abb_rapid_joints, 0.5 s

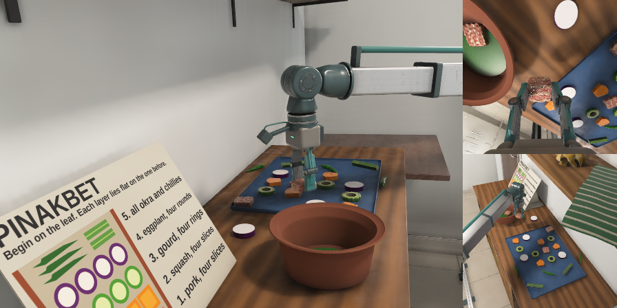R joints 45 95 195 195 0 -95 -6, 646 -603 129, -1 0 -100, -63 -77 1, 40. Torso joints 657. Base. Camera 1489 -303 447, -84 -48 -26, -48 87 -8
MoveAbsJ [45.2,94.7,195.5,195.5,-0.4,-94.8,-6.0], vmax, fine, tool0;
g_MoveTo 39.8;
Set_torso [656.5];
Set_base [0.0,0.0,0.0];

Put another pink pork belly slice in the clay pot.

MoveAbsJ [36.4,95.0,194.4,194.4,-0.2,-95.2,1.9], vmax, fine, tool0;
g_MoveTo 38.5;
Set_base [-0.1,0.0,0.0];
